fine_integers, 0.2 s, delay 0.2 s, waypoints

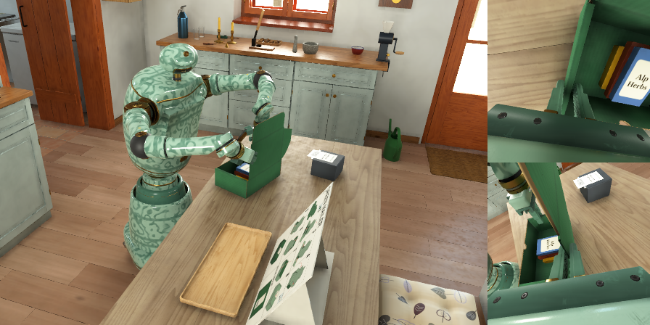R 631 -192 173, 9 82 -57, 99 -13 -3, 6. L 549 38 72, -1 1 -100, -14 -99 0, 18. Base. Camera 1263 -1426 893, -42 78 -47, 87 49 4
63120,-19195,17320,-17652,-15236,-8936,587,54941,3838,7190,-31281,2234,160,1785,0,0,0

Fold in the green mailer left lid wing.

63274,-19194,17257,-17809,-15125,-9013,0,55025,3871,8568,-31275,2210,194,1785,-17,47,0
